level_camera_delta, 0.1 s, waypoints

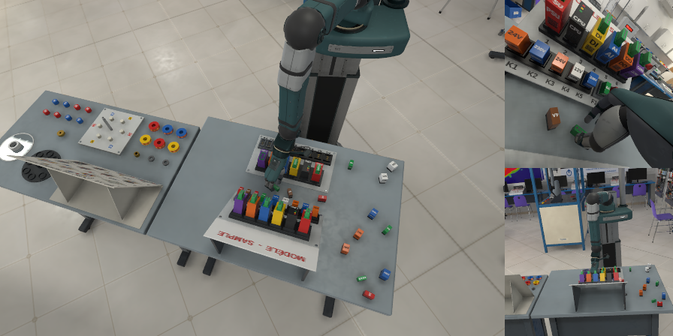R 42 1007 526, 6 100 -5, -64 0 -77, 13, tips 15 27 125, 16 66 125, 6 44 74. Base. Camera 1044, -4 86 52, 100 5 0

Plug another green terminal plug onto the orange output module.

R499506500500500501493t500506500i500497501m500500500 B500500500
